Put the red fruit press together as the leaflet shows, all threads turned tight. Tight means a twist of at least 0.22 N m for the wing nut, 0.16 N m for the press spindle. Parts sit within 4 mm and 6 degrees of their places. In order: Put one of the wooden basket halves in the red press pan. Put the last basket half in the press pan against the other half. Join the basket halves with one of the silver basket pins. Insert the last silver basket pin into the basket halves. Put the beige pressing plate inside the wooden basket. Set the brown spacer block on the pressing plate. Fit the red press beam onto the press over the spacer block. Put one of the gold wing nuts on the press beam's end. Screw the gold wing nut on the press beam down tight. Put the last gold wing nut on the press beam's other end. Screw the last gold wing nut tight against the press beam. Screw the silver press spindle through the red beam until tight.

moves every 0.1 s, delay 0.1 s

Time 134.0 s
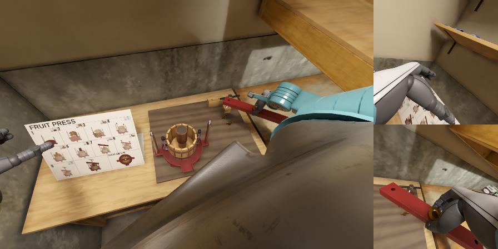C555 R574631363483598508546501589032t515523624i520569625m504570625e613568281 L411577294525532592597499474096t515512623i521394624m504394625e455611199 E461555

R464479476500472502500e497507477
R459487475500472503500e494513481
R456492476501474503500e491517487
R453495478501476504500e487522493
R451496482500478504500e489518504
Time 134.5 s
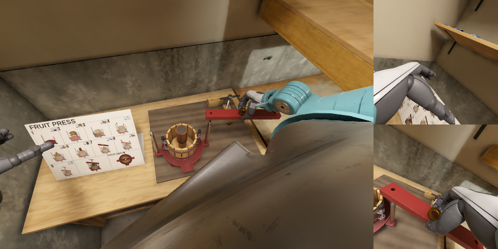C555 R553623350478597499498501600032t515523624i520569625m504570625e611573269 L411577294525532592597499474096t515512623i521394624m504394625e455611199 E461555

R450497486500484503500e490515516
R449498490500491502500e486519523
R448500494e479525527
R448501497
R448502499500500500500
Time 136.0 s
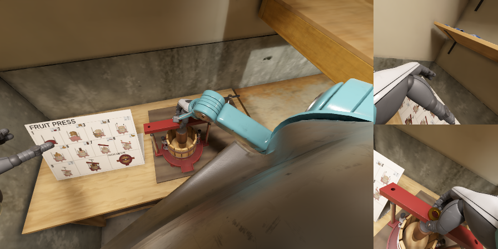C555 R494629345475597494477500597032t515523624i520569625m504570625e575602292 L411577294525532592597499474096t515512623i521394624m504394625e456611199 E461555

R501499500
R501501500500501499500
R501504499
R500506499500500499500
R500508499
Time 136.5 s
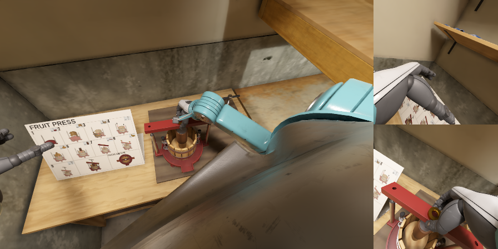C555 R494630345476597494478501598032t516523624i520570626m504570625e575603292 L411577294525532591597499474096t515512623i521394624m504394625e456611199 E461555

R500509499
R501513499t502530490i500479493m500490496
R501517499
R501521498
R502521498
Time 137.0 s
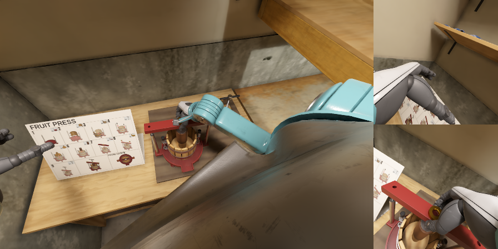C555 R494633346475597495478499598032t517523624i520569625m504569624e575603291 L411578294525532592597499474096t515512623i521394624m504394625e456611200 E461555

R502518498
Rt501528490i500478493m501492498
Rt501517494i500486496
Rm500497500
hold
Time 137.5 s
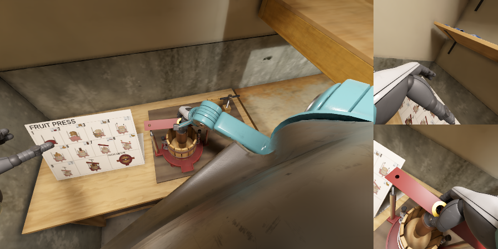C555 R494639344476597494478501598006t517538621i521558622m504558621e575603289 L411577294525532592597499474096t515512623i521394624m504394625e456611199 E461555

hold
hold
R500497501
hold
hold
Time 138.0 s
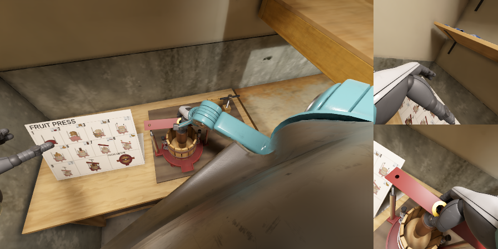C555 R494638345476597494479501598006t517537621i521558622m504557621e575603289 L411577294525532592597499474096t515512623i521394624m504394625e456611199 E461555

hold
R500491500
R502482501
R510472504
R520469507499499499500t502517494i499486496m500497500
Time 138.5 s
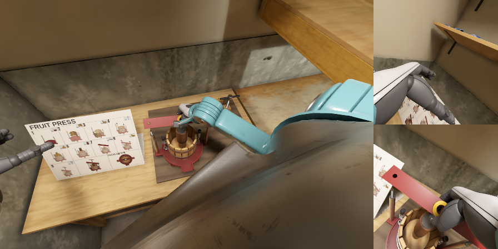C555 R495634345476597494478501598003t516539620i521557622m504557621e575603290 L411577294525532592597499474096t515512623i521394624m504394625e456611199 E461555

R533477512498498499500
R544490516498498499500
R549499516498498498500
R550504514498498498500t504518493i500486495
R550506509498498499500
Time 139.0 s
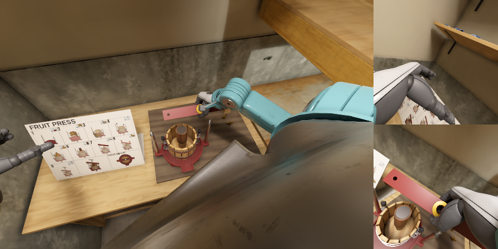C555 R516627352479597490475504597003t515538621i520557623m504554621e590593292 L411577294525532591597499474096t515512623i521394624m504394625e455611199 E461555

R550507503498498498500
R550506495498498498500
R549507489497498498500
R547509483497498498500
R544512480498498498500
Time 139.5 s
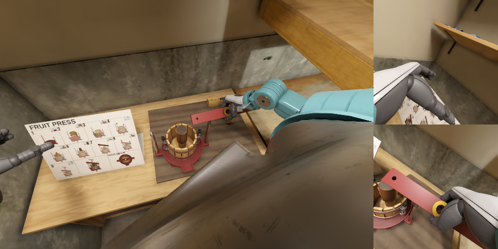C555 R543632350482597485471510595002t515538621i521557623m504554621e606580281 L411577294525532591597499474096t515512623i521394624m504394625e455611199 E461555

R537523480498498498500
R530533484497498498500e501499480
R522542488497498498500e493511487
R516546491497498498500t505518493e491513495
R511549493498498498500
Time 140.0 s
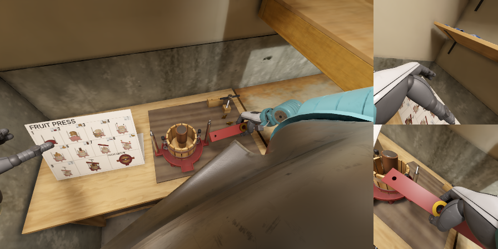C555 R560649341485597479468515593002t515538621i521557623m504554621e609577269 L411577294525532591597499474096t515512623i521394624m504394625e455611199 E461555

R508549495498498499500
R506549497498498499500
R504549499498498499500
R502547499499498499500
R501542499499499499500
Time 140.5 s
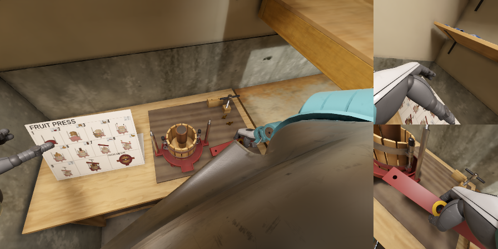C555 R563677339488596474465520591002t517538621i521557623m504554621e603585274 L411578294525532591597499474096t515512623i521394624m504394625e455611199 E461555

R501532499499499499500
R501521500
R500512501
R500507500
R500505500
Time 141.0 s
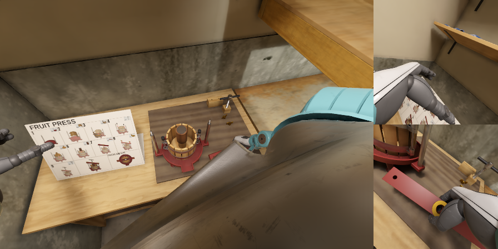C555 R564691339489596473464522591002t517538621i521557623m504554621e596592280 L411578294525532591597499474096t515512623i521394624m504394625e456611199 E461555

R500504500
R500502500
hold
R500498500
hold
R500499500t503514495i499489496
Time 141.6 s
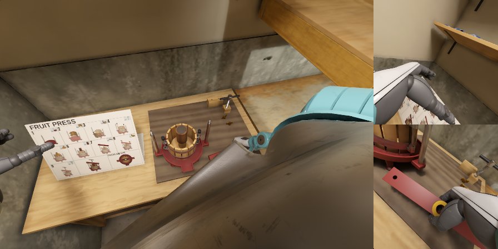C555 R564693339490596473464522591002t517538621i521557623m504554621e594593280 L411578294525532592597499474096t515512623i521394624m504394625e456611199 E461555

R500498500t501505499i500496499
R500495501501500501500t500499500i500501500m500501500
R500495501502500501500t500499500i500501500m500502500
R499497502502500502500t500501499i500499500m500501500
R499498502503501502500t500501499m500501500
R499498502503501502500t501500499i500500499m500503500
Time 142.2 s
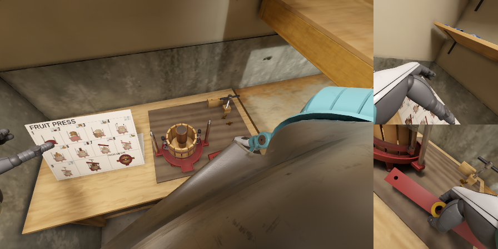C555 R563692339488596475463520591009t516534622i521560623m504556621e595593280 L411578294525532592597499474096t515512623i521394624m504394625e456611199 E461555

R499498502504500503500t500492501i500509501m500511501
R499498502504500503500t500495502i500507501m500510502
R499499502504501503500t500489502i500513501m500516502
R499499503504501503500t500493502i500508501m500511502
R499500502504500503500t500488500i500514500m500512501
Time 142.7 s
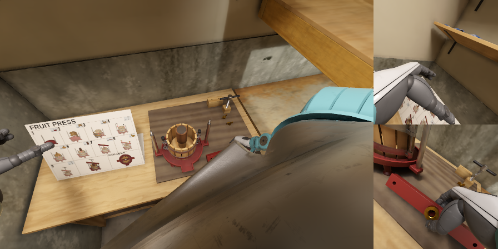C555 R563692341483597481464512593031t515524624i521570625m504569624e594593279 L411578294525532592597499474096t515512623i521394624m504394625e456611199 E461555

R499501502504501503500t500496501i500508501m500502501
R499501502504501503500t500494500i500511500m500504500
R499501501503500502500t500492500i500513499m500508500
R499501501503500502500i500510499m500509500
R499500501503500502500i500499500m501507500
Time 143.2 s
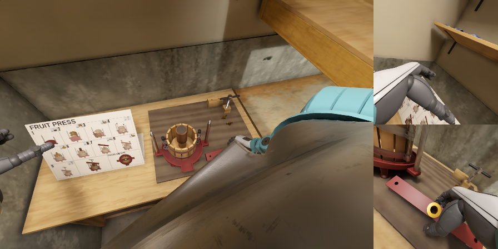C555 R562692342478597488464504593058t515513625i521589625m504582625e592596276 L411578294525532592597499474096t515512623i521394624m504394625e456611199 E461555

R500500500i500493501
R500500501501500501500m501500500
Rm500498500
hold
Ri500499500
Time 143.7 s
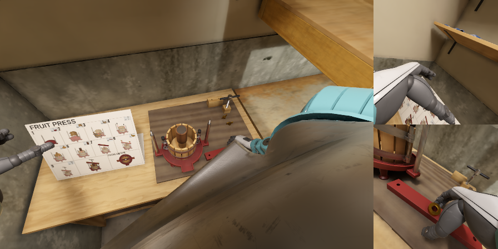C555 R562692343476597491464500593065t515507624i521587626m505587625e589597275 L411578294525532592597499474096t515512623i521394624m504394625e456611199 E461555

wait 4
R500501499
hold
R500500500
hold
hold
R498500503500502500500
R495500505500504500500t500503500i500498500m500497500
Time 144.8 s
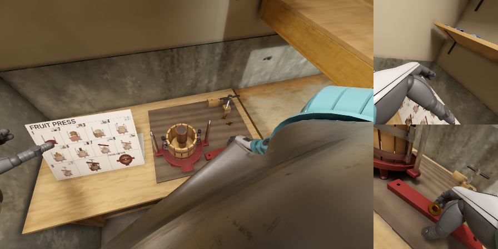C555 R562692343476597491464500593064t515507624i521586626m504586625e589597274 L411578294525532592597499474096t515512623i521394624m504394625e456611199 E461555

R493499507500505500500t500505500i500496500m500495500
R494499507499505499500i500496500m500495500
Rt500505500i500496500m500495500
R499500501t500504500i500495500m500495500
Rt500504500i500495500m500495500
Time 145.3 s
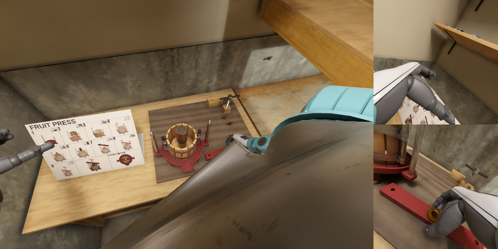C555 R559692346476597492471501596055t515512624i521582626m505581625e590597277 L411578294525532592597499474096t515512623i521394624m504394625e456611199 E461555

Rt500504500i500495500m500495500
Rt500504500i500495500m500495500
Rt500504500i500494500m500495500
Rt499504500i500494500m500495500
Rt499504500i500494500m500495500
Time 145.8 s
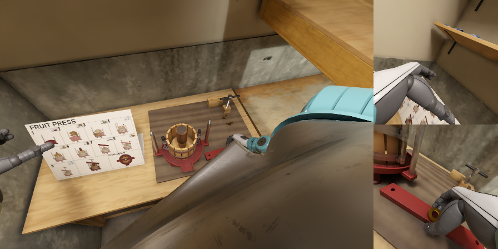C555 R559692346476597492471501596041t516518624i521574626m505573625e590597277 L411578294525532592597499474096t515512623i521394624m504394625e456611199 E461555

Rt500504500i500494500m499495500
Rt500501500i500498500m500499500
R500499500t501512498i500492498m500496498
R500492500t502524494i500485496m500493497
R500483500t503532490i499480493m500489496
